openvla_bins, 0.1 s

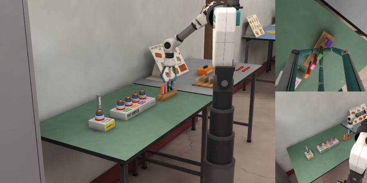R 217 -35 2607, 1 96 29, 87 13 -48, 20, tips 0 -16 200, 14 8 199, -14 8 199. Base. Camera 795, -2 -96 -29

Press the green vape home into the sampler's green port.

128 128 128 128 128 128 2 128 130 127 125 127 127 130 127 127 128 128 128
